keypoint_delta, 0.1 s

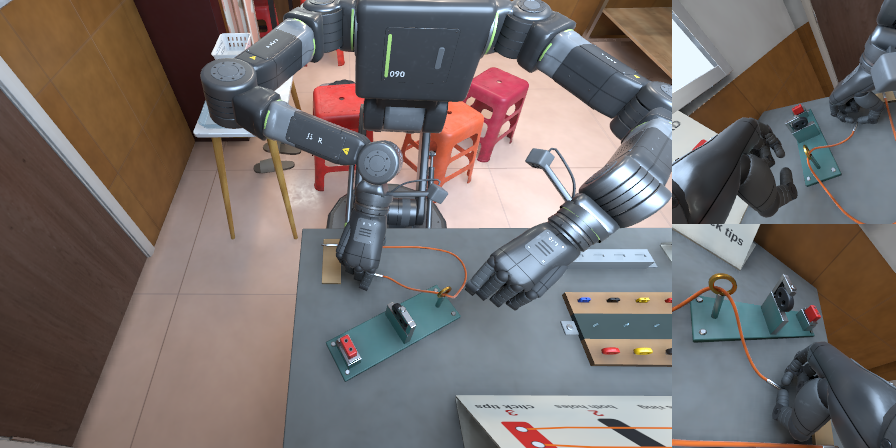R 47 594 325, 0 100 0, -31 0 -95, 1, tips 17 35 106, 19 56 108, 6 44 63, -10 42 56, -22 42 51. L 211 496 248, -29 96 -3, 79 26 56, 6, tips 18 -32 106, 18 -62 108, 7 -43 74, -10 -40 66, -21 -39 59. Base. Camera 593, -2 80 60, 100 2 0

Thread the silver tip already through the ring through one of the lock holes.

R500500500502500506498500494t500497500i499506500m500498508r500500505l500498504 L500500500503501502496499497t500500500i500501500m500500499r500500500l500500500 B500500500
